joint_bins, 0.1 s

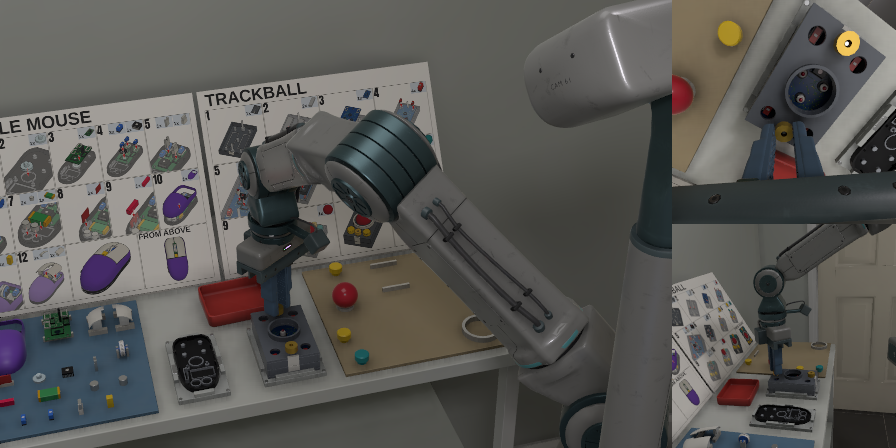R joints -40 42 -41 93 32 58 151, 597 113 880, 0 1 -100, -29 96 1, 16. Torso joints 452. Camera -543 784 1857, 70 -47 -54, -57 -82 -2

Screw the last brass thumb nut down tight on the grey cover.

128 128 127 128 129 128 133 0 128
